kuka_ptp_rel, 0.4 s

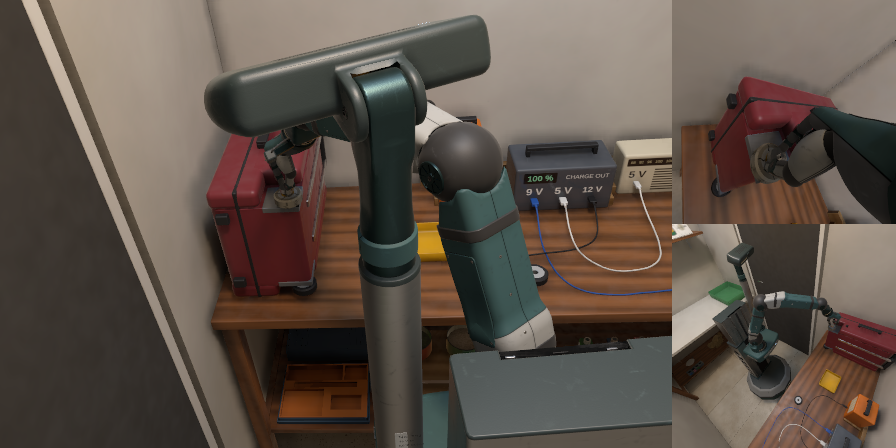R joints -33 15 89 38 0, 548 336 1003, 0 0 -100, 84 55 0, 10, tips 21 30 124, 15 64 125, 7 45 63. Torso joints 462. Base. Camera -428 194 1643, 79 4 -61, -2 -99 -10

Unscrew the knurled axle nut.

GRIP(13.4)
SET_thumb({thumb_x 1.0, thumb_y -47.7, thumb_z 24.8})
SET_index({index_x -9.0, index_y 47.2, index_z 26.9})
